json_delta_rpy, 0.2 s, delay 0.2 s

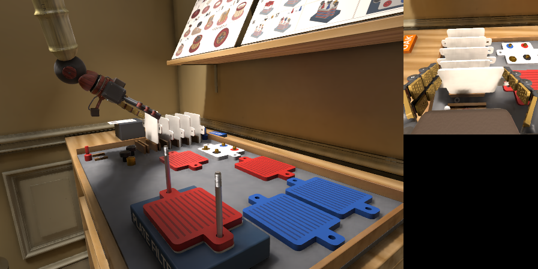R 518 537 134, 81 13 -57, 16 -99 1, 119. Camera 350 -313 252, 37 90 -23, 92 -39 -4

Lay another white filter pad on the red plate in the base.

{"arm": {"position": {"x": 0.4, "y": -34.0, "z": 4.4}, "rotation": {"roll": -1.9, "pitch": 9.5, "yaw": -0.3}, "grip": 0.87}}
